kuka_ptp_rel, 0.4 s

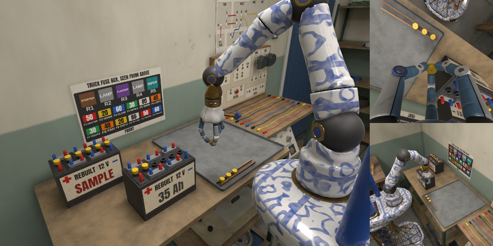R joints 31 27 47 120 -29 44 -56, 440 58 202, 1 0 -100, -1 100 0, 17, tips 0 -16 145, 15 8 146, -15 9 146. Torso joints 593. Base. Camera -104 615 666, 71 -55 -45, -63 -77 -4

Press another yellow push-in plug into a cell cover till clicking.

PTP_REL {A1 -11.94, A2 4.38, A3 0.91, A4 -10.59, A5 -1.00, A6 7.77, A7 9.33}
GRIP(2.3)
